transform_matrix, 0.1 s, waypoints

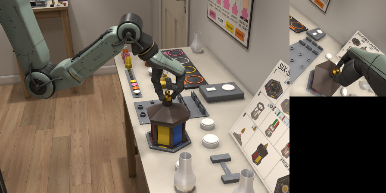R 496 -234 1025, -5 -1 -100, 96 -27 -5, 8, tips 17 37 149, 22 76 150, 8 54 84, -14 49 74. Base. Camera 20 -1108 1556, 36 80 -47, 90 -43 -3
matrix: 0.266 0.963 -0.051 0.496 0.964 -0.266 -0.006 -0.234 -0.020 -0.047 -0.999 1.025; gripper: 0.008; thumb: 0.017 0.037 0.149; index: 0.022 0.076 0.150; middle: 0.008 0.054 0.084; ring: -0.014 0.049 0.074
base: 0.000 0.000 0.000

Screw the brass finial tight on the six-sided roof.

matrix: 0.266 0.963 -0.050 0.496 0.964 -0.267 -0.007 -0.233 -0.020 -0.046 -0.999 1.026; gripper: 0.015; thumb: 0.019 0.033 0.149; index: 0.021 0.081 0.150; middle: 0.008 0.054 0.083; ring: -0.014 0.050 0.074
